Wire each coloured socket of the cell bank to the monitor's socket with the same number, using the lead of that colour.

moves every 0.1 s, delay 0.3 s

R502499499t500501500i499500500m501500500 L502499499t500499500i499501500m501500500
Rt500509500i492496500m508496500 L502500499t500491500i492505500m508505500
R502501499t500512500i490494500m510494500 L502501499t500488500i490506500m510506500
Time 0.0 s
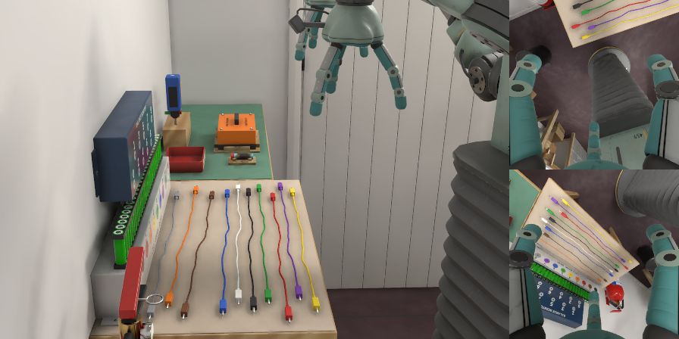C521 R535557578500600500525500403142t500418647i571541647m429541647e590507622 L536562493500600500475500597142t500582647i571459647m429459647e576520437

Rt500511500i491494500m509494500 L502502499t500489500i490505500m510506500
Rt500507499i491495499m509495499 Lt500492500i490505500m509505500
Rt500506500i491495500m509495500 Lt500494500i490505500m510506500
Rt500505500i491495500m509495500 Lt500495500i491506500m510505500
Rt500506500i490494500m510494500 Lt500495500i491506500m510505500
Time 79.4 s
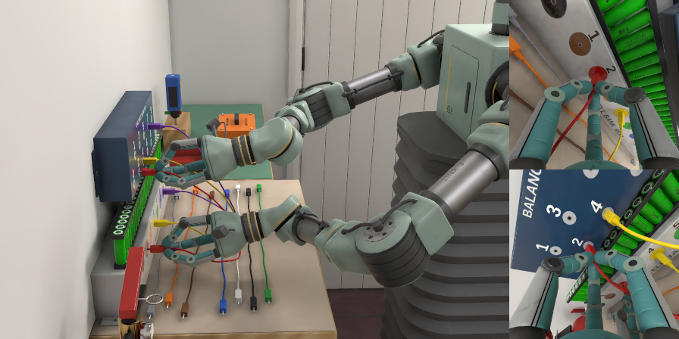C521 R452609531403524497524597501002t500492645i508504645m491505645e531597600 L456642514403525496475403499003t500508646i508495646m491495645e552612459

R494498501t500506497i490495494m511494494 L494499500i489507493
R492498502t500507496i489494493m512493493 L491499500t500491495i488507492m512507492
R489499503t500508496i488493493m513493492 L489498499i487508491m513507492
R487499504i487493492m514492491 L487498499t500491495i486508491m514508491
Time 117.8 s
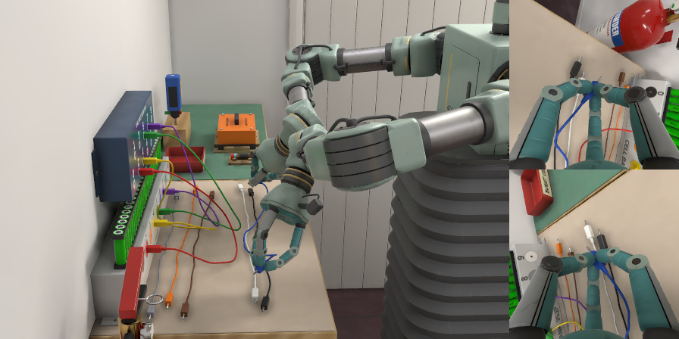C521 R498640601452573550549569447006t500492643i512505644m489505644e531579640 L500635498456573448455431443005t500507644i511495645m488495645e537573462

R490479479501477502500 L481454549499523501500t500501500e493494518
R492479478501477501500e505511507 L482455549500523501500e493498519
R493479478501478501500e504509504 L483455550500523501500m515502493e493500521
R494482476501477501500e503509503 L484457551500522501500e493501523
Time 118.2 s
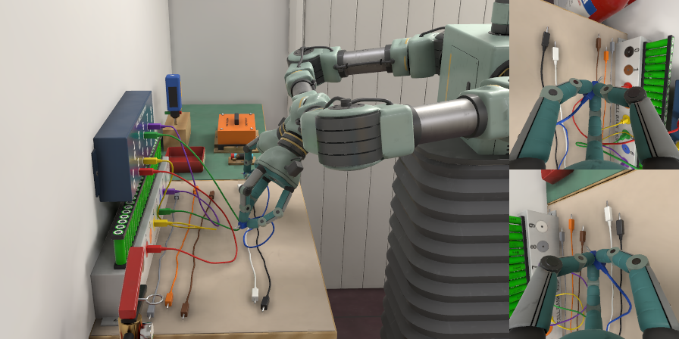C521 R493633594439572534562569464006t500492643i512505644m489505644e533581643 L491619516441572462440430460005t500507643i511495645m488495645e534568468

R493481476500477501500e503505504 L483456552499523502500
R492482475500477502500e503504504 L483457553499523502500
R490486474500477501500i486498493e503506504 L482461554499523502500t500501501
R487489473501477501500 L480464555500523501500
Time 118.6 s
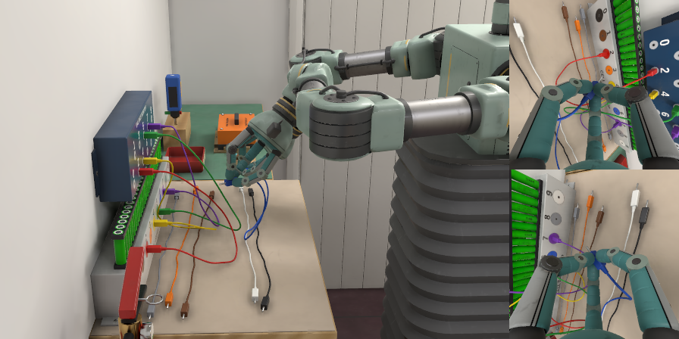C521 R490628587433571520568570480006t500492643i512505644m489505644e534583645 L486606531434571476434430474006t500508643i511495645m488495645e531567476

R478496473501478501500 L474472553500522501500
R467505474500480501500 L466484548500520502500
R456517478500484501500 L460500537500516502500
R448526484500490501500 L456516523
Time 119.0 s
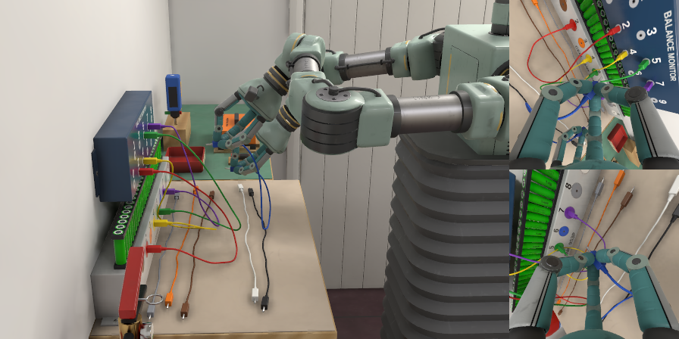C521 R486625578429571502571571498006t500492643i512505644m489505644e535584646 L478595550429571493430429492006t500508644i511495645m488495645e529568486

R447531490t500499501 L457526510500505501500
R451530494 L460529503
R459526496 L467526500
R468520497 L475521499
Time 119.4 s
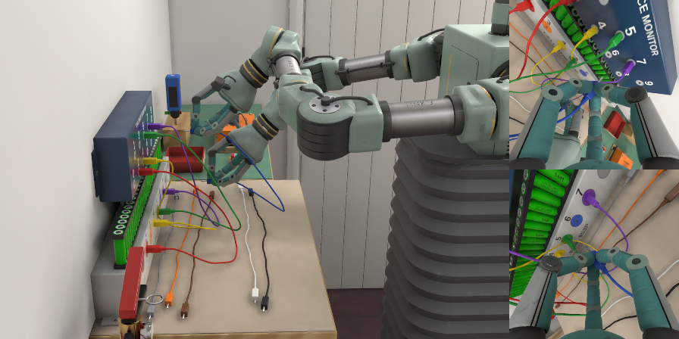C521 R470632571429570492570571508006t500492643i512505644m489505644e534589642 L464597560429570503430429502006t500508644i511495645m488495645e529575495

R479514498 L484514499t500494497i489505494m511505494
R489507499
L498502499
Li488504494
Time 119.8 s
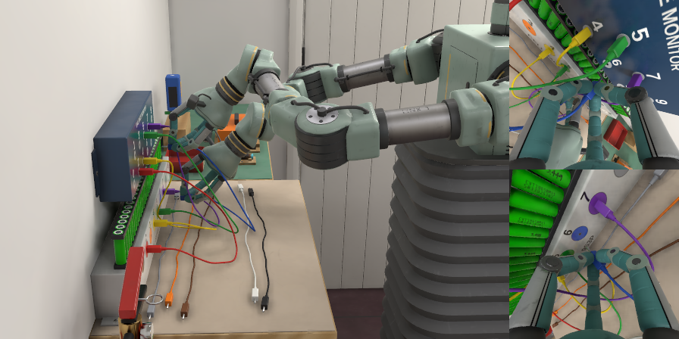C521 R457640570429570492570571508006t500491644i512505644m489505644e533592636 L454605560428570504430428503006t500508644i511496645m488495645e529579498

hold
hold
hold
hold
L502499498
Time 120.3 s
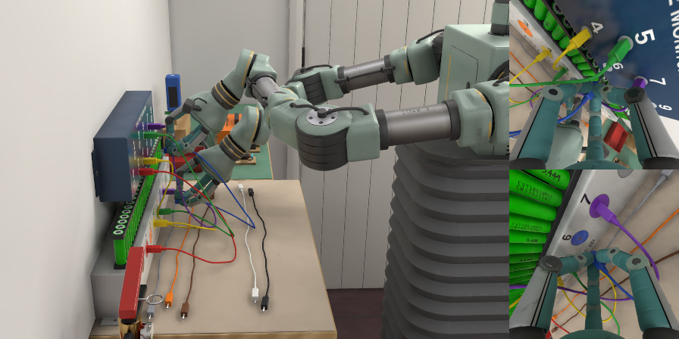C521 R456641570429570492570571508006t500491644i512505644m489505644e533593635 L453606560428569504431428503005t500506643i511496645m488495645e529580498

hold
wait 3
R498499499 L497499499500499501500
R494499499 L493499499500498502500
R491499498 L491499499500498503500
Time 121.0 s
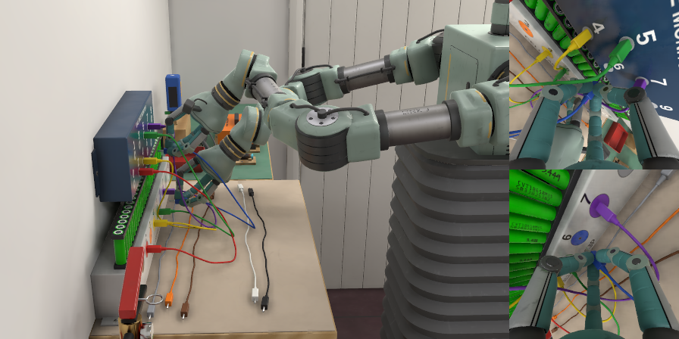C521 R456641570429570492570571508006t500491644i512505644m489505644e533593635 L453606560428570504431428503005t500506643i511496645m488495645e529580498

R491498499 L491499499500498503500
R492498499 L492499499
R493498499 L493499499500499501500
R494499499 L494498499
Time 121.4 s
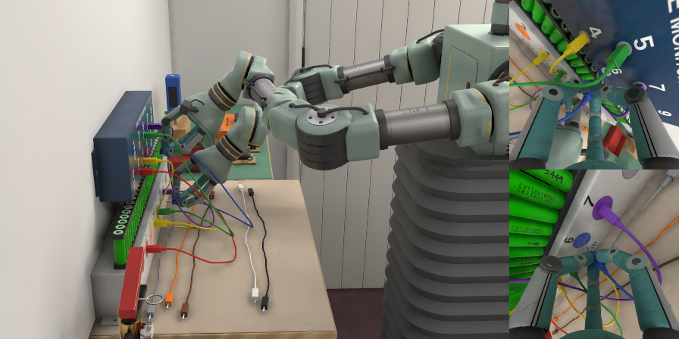C521 R453641570429570492570571508006t500491644i512505644m489505644e533593634 L450607560426568502432426501005t500506643i511496645m488495645e529580499

R495499499 L495498499
hold
R499498499
hold
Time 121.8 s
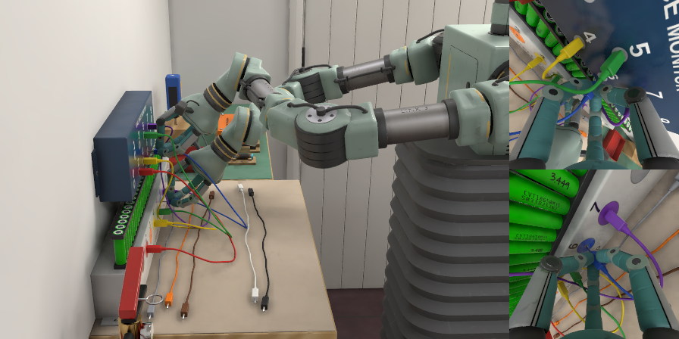C521 R451641570429570492570571508006t500491644i512505644m489505644e532592632 L447607560426567501433426501005t500506643i511496645m488495645e529580501

Rt500501500
hold
hold
R500499500t500504497i482496489m517496490 L499499499t500493496i483507490m517507491
R498499500t500506497i481495489m519495490 L498499499t500492495i482508489m518508490
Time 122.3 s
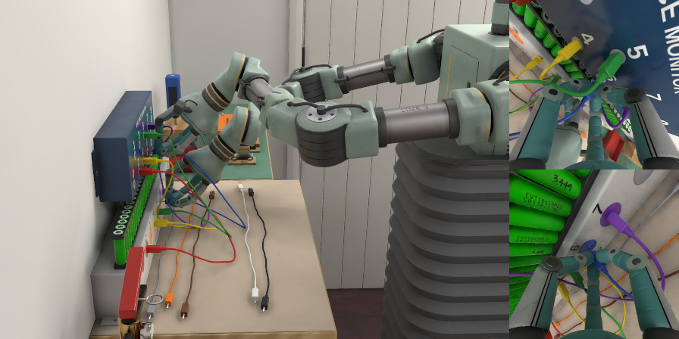C521 R450641570429570492570571508006t500492644i512505644m489505644e532592632 L447607560426567501433426501005t500506643i511496645m488495645e529579501

R497499500m519495489 L496499498
R495498499t500504498i480495489 L495499498t500492496
R494499500 L493500497
R493499500 L493500497
R495499500t500503499 L495500497
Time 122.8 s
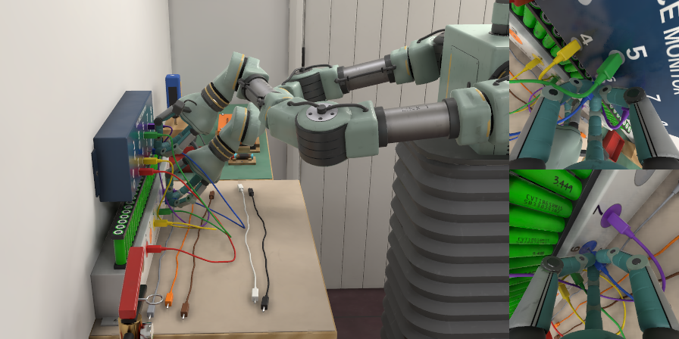C521 R450641570429570492570571508004t500494643i511505644m489505644e532592631 L446606560426567501433426501003t500505642i511496645m489496645e529579502

R496499500t500502499i480495488 Lm518509489
Li482509489
Rm519495489
R497500500500501501500
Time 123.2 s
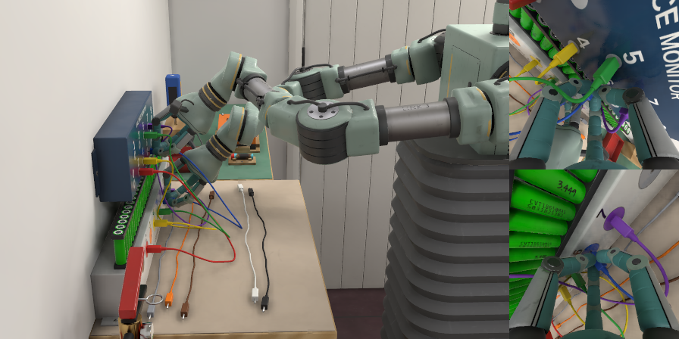C521 R448640570429570492570571508004t500494643i511505644m489506644e532592631 L445606560426567502433426501003t500504642i511495645m489495645e529579502

hold
L497501498
Rt500501499
R498499500500500500500t500501500i490497495m510497495 L498500498t500495497i483508490m516508491
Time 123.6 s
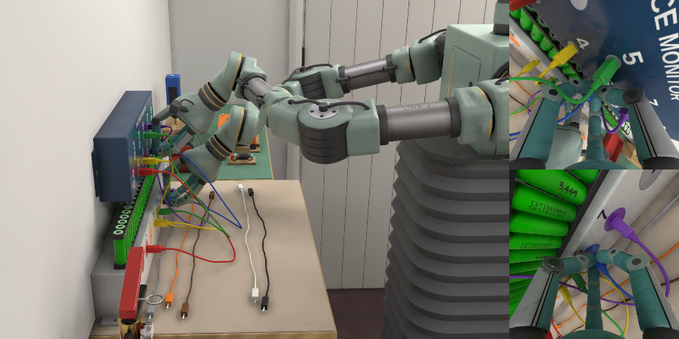C521 R448640570429570492570571508004t500494642i511505644m489506644e532592630 L445606560426567502433426501003t500504642i511495645m489495645e529579502

R500499500t500500501i499500500m501500500 L500499498t500502501i491504496m509504496
R500498500t500498500i501501500m499501500 Lt500512504i502497501m498497501
Rt500497500i502501500m498501500 Lt500515505i505495502m495495502
Rt500497500 Lt500513503i506495501m495495501
L502498499i505496501m496496501
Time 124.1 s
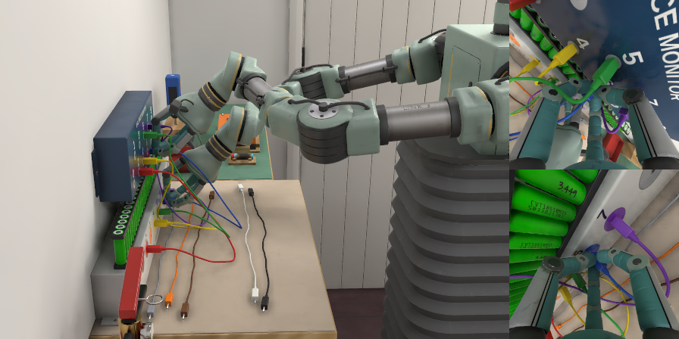C521 R448640570429570492570571508006t500494643i512506645m488507645e531592631 L445606560426567502433426501004t500505643i511495645m488495645e529579502

Lt500507502i502499500m498498500
Lt500508503m500500501
R504500500500500504500i499499500 L503498499500499504500t500508503m500501500
R507502500500501511500 L506500499500499510500t500508503
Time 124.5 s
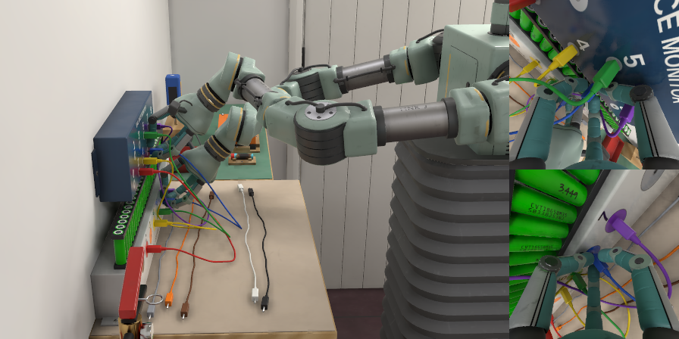C521 R448640570429570492570571507011t500491643i514507644m486507645e531592631 L445607559426567501433426501020t500515645i517490647m483490646e529579502

R511504500499502518500 L509502499500498516500t500508503
R512504499499503522500i499500500 L511504499500498520500t500507503
R513503499498503523500 L512504500500498522500
R513503499498503523500 L513504501500498522500t500501500
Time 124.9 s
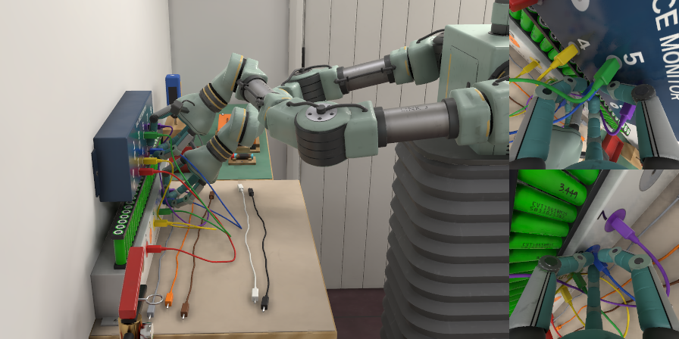C521 R449641570425565493565576507010t500491643i513506644m486507645e533595633 L446606559422563501437422501023t500519646i517490647m483490647e529582500

R513503499498503523500 L512504500500498522500t500496499
R513504499498503524500 L512504500500498521500t500495498
R511503499499503520500m501500500 L510503500500499518500
Rm502499500 L507501500
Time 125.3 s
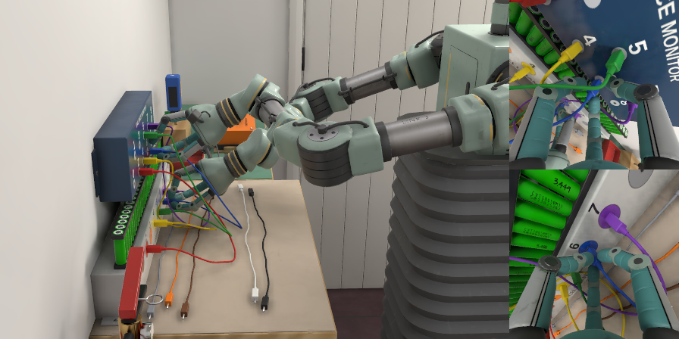C521 R452642570410544495544590503010t500491643i513506645m486507645e539606635 L449607559409542498458409499026t500524648i517490647m483491646e531590496

R503499499500501506500t500497500m501500500 L504499500
Rt500494502i502502501m499501501
Rt500497504i499500502m501500502 Lt500495500i496502500m504502500
Rt500498503i499500502
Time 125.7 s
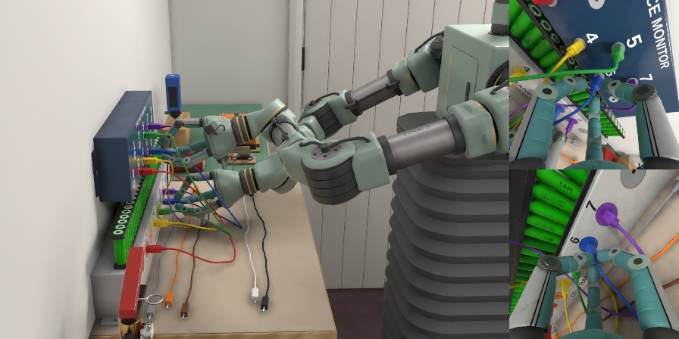C521 R455643570403525497525597501009t500491643i513506645m487507645e543614634 L451608560403525497475403499023t500519646i517490647m483491646e533596496

Rt500501502i498499501m502499501 Lt500495500i496503500m504502500
Rt500504500i496498500m504498500 Lt500495500i495503500m504502500
Rt500504498i494497497m505497497 Lt500496500m504502500
Rt500515492i481489488m519489488 Lt500497499i495503498m505503498
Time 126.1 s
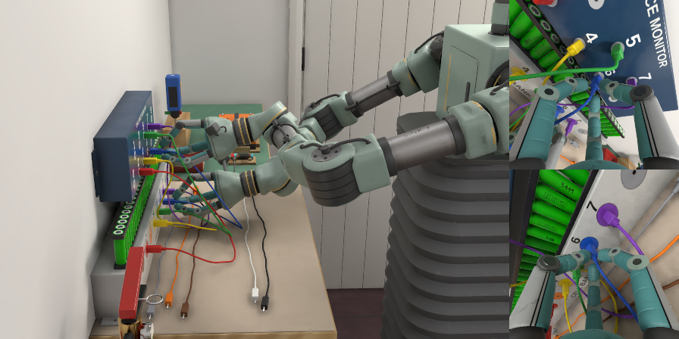C521 R454643570403524497524597501012t500486646i513507647m487507646e543614634 L451608560403525497475403499016t500515646i514492647m486492647e533596496

Rt500502500i497499499m502499499 Lt500487493i483510489m517510489
R502498499t500505498i491496496m508496496 Lt500483491i479512486m520512486
Rt500511494i484491489m516491490 Lt500484491i479511485m520511485
Rt500515491i479488485m521489485 Lt500485491i479511485m520511485
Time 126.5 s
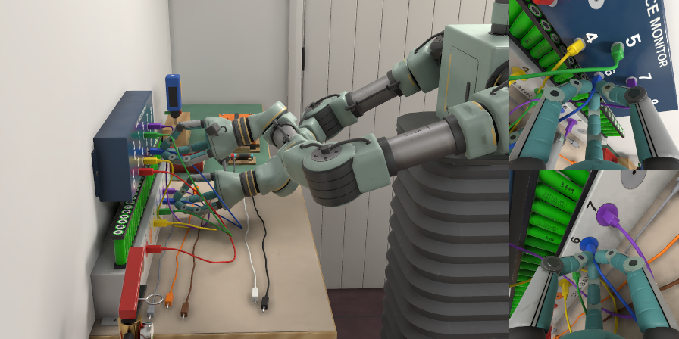C521 R454643570403524497524597501001t500492644i508504645m492504645e543614634 L451608560403525497475403499005t500510646i509495646m491495646e533596496

R500499499t500513492i481490486m519490487 L500499499i480511485m520510486
R498499499t500512493i482491488m518491488 L498500500t500487492i481511486m519510487
R496499500i483492489m517491489 L496500499i481510487m518510488
R493498500i482491488m518491488 L493500499
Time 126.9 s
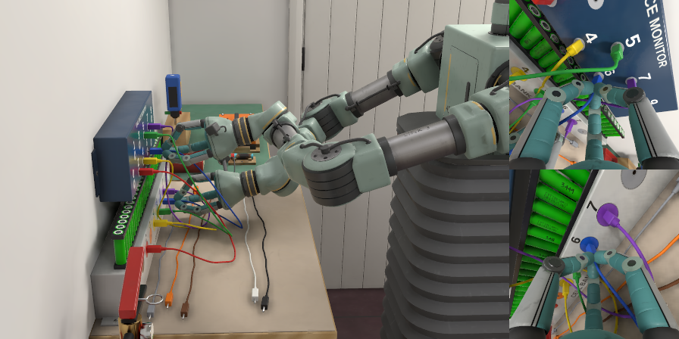C521 R455643570403524497524597501000t500493645i508503645m492504645e543614634 L451608560403525497475403499000t500507644i508496645m493497645e533596496

R491498501t500513493i481490487m519490487 L491500497
R488498501 L488500497t500488493i482510487m518509488
R487498501 L487500496
R486498501t500512493i482491488m518490488 L486499496
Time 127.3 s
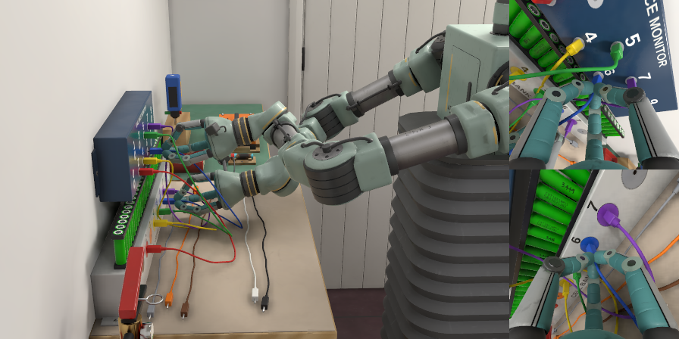C521 R454642570403524497524597501000t500493644i508503645m492504645e542614633 L451608560403525497475403499000t500507644i508496645m492497645e533595496

R487497502 L487499495t500488493i481510487
Rt500511494i483491489m517491489 Lt500487493i480511487m519510487
L488500495500499501500t500487492i480512486m520511486
Rm517490489
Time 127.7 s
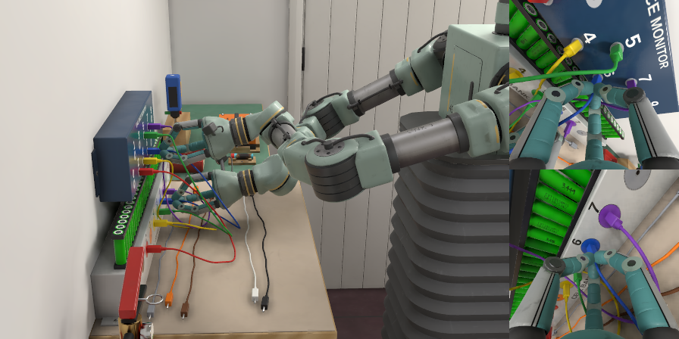C521 R453642570403524497524597501000t500494644i508504645m492504645e542613632 L450608560403525498475403499000t500506644i508496645m492496645e533594497

L488500495m519511487
Lt500488493i481511487
R489498502t500510494 L489500495m518510487
R495498501t500506497i488494493m512493493 L495499497t500493495i486508491m514507491
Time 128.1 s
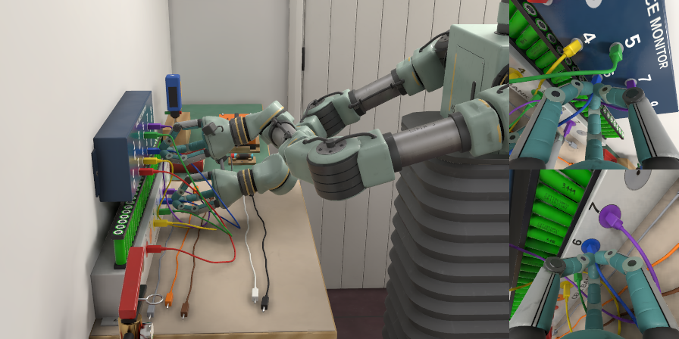C521 R453642570403525496525597501000t500494644i508504645m492505645e542613632 L450608560403525497475403499000t500506644i508495645m492496645e533594497

R501498500t500497500i498499498m502499498 L501499498t500503500i497502498m503501498
R502498500t500490502i506504501m494503501 L502498499t500510503i506497502m494496502
R502498500t500489503i507505502m493504502 L502498498t500511503i507496502m493495502
Rt500490503i507505502m493505502 Lt500510503i508495502m493495502
Ri503502501m497502501 Li504498501
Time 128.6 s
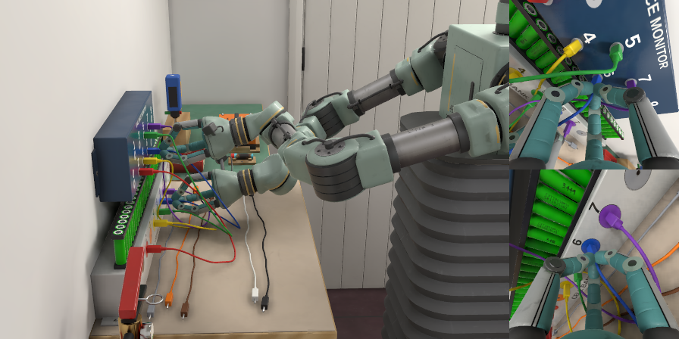C521 R453642570403525497525597501002t500492644i509504645m491505645e542613633 L449608560403524497476403499002t500508644i508495645m491496645e533595497

Rt500499500 L505496500t500501500i501499500
R504497499t500500499i501500500m499500500 L505497500t500503500i503498500m497498500
R506497500 L506497500
R508496499500499500500 L509496500500500499500
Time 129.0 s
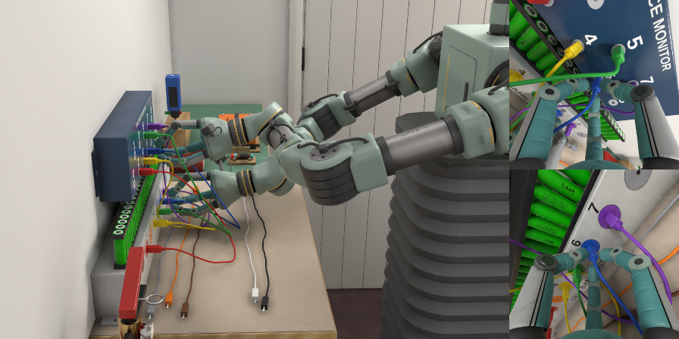C521 R453642570403524497524597501020t500481647i515509646m485509647e542614633 L449608559403524497476403499021t500519647i515491647m484491647e533595496

R509492498500496500500 L512492500500500497500
R509488497500494500500 L515487500500500493500
R509484496500491500500 L520480500500500489500
R509483495500490500500e496482516 L524473499501500485500
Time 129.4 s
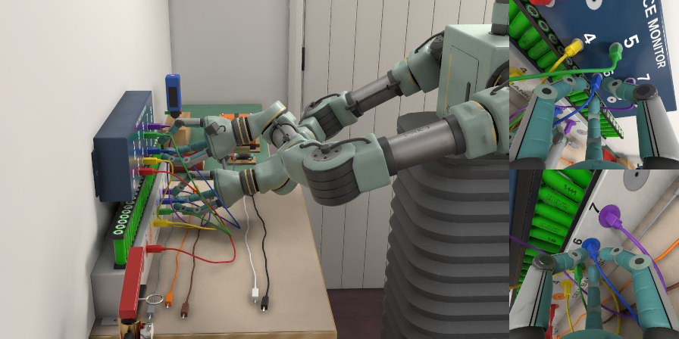C521 R455641570403524496524597501020t500482646i516509647m484509647e543614635 L451608560403525497475403499026t500521647i518490647m482489647e533596496

R507483495500489500500 L531467499501499481500
R505484494500489500500t500503500i496498500m504498500 L535464496501498478500e495483510
R502485493500489500500t500504500m505498500 L539469485501495478500e496487509
R501487492500488500500t500504500i496498500m505498500 L540478472502491479500e498494503
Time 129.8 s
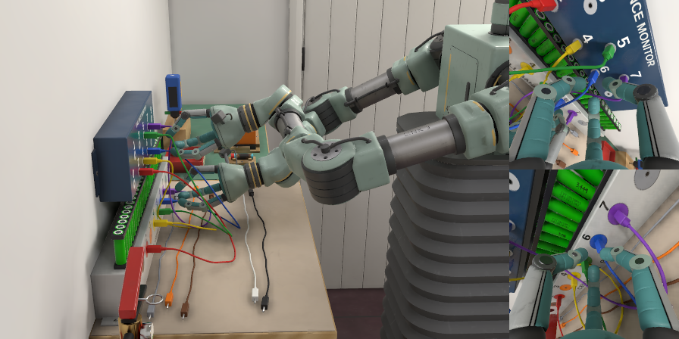C521 R457637569404524487524597503021t500482646i516509647m484509647e542609640 L458602560407537497463407498027t500521647i518489647m482489647e532593496

R499488492500488501500t500504501i495498500m505497500 L537492457502487482500e499496489
R499489492500488501500t500504501 L532504447503484486500e498483468
R497489491500489501500t500502499i497498498m503498498 L526513441502481489500e497464449
R497490492500489500500t500506497i492495496m508495496 L524520438502480492500e499451441
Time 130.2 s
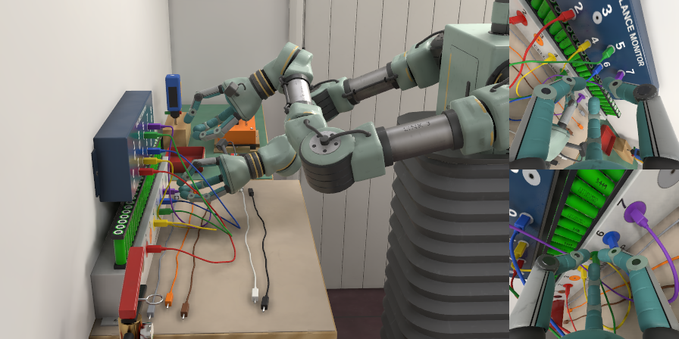C521 R458633566406524475523597506012t500486646i512507647m488507647e541603644 L470594555419558493442419493027t500521647i518489647m482489647e531590497

R497491491500489500500t500501500i500499500m500500501 L522525437502479493500e503447443
R497492492500489500500m498501501 L521528438502479495500e507452450
R497492492500488501500i502501501 L520529439501479496500e510465456
R497492493500488501500 L520531441501479496500e511480464
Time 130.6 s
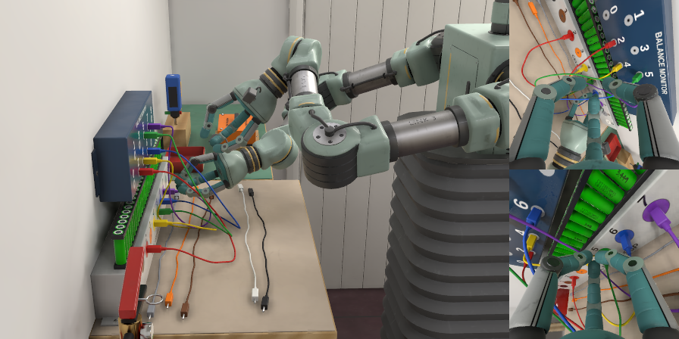C521 R457630563410523463522597509000t500491645i507504645m493503645e540598647 L479598536429568480436426479027t500521647i518489647m482489647e531577480

R497492494500488501500 L520532442501480496500e513495465
R497493494500489500500 L521532443501480497500e513503469
R493493495500491500500 L522531444501480497500e514506469
R489495495500494500500 L523531446501480498500e515510470
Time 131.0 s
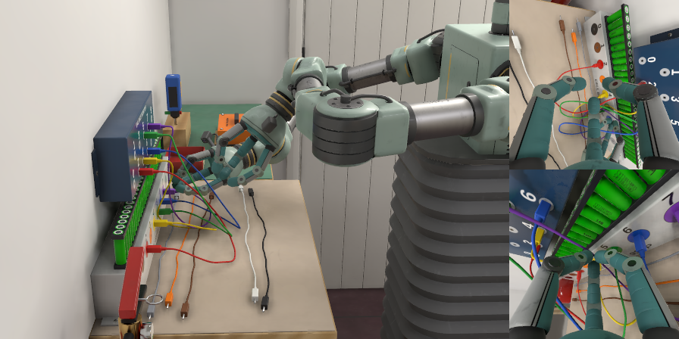C521 R456628561416523451520597512004t500489647i509505646m491505646e539595648 L486609516439571465439430463027t500521647i518489647m482489647e535567466

R485497496 L522528451501482498500
R483496496 L520525457501484498500
R482498497 L517521466501487498500
R484499497 L513515474500490498500
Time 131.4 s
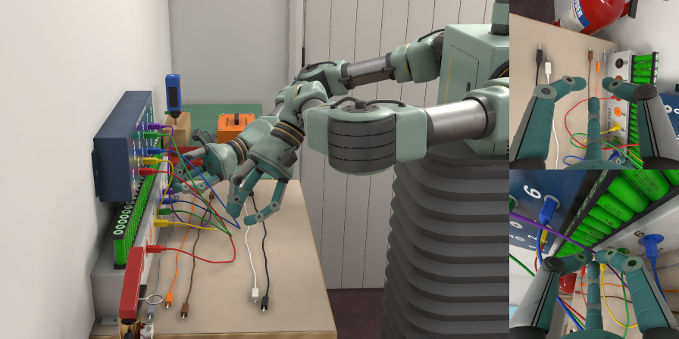C521 R453626559421523443518597514005t500489647i509505646m491505646e538592647 L493619497450573454447432449027t500521647i518489647m482489647e540568456

R488498499 L509508485500494499500
hold
hold
hold
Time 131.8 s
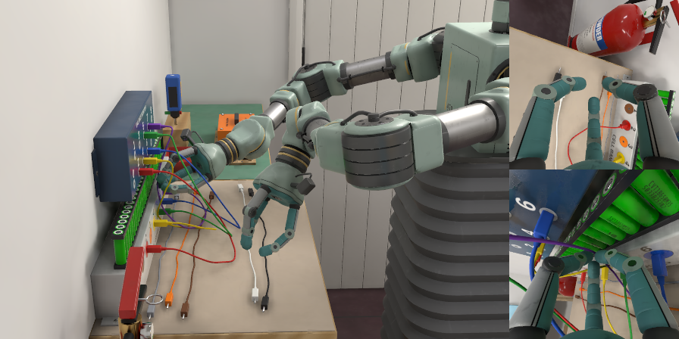C521 R447626557421523443518597514005t500489647i509505646m491505646e536592643 L498627486459575448454433441027t500521647i518489647m482489647e543570450

hold
hold
hold
hold
L500498502
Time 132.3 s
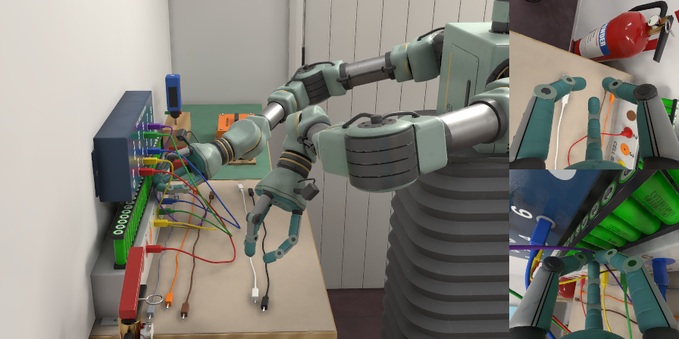C521 R446626557421523443518597514005t500489647i509505646m491505646e536592643 L499627485460575447455433441027t500521647i518489647m482489647e543570450

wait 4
R502498495
R502498491
R502498486
R502499484
